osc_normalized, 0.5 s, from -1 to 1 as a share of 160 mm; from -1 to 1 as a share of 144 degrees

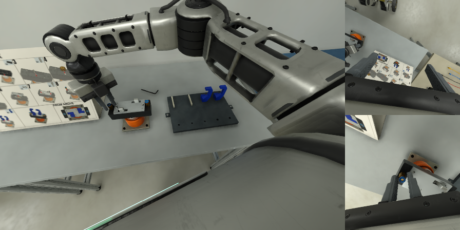R 458 80 129, 0 0 -100, 41 -91 0, 22. L 325 392 495, 0 0 -100, 0 100 0, 110. Base. Head -23 54. Camera 107 -28 456, 54 -23 -81, -39 -92 0

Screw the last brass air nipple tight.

[0.000, 0.000, 0.000, 0.000, 0.000, -0.001, 0.99, 0.000, 0.000, 0.000, 0.000, 0.000, 0.000, -1.00, 0.000, 0.000, 0.000, 0.000, 0.000]
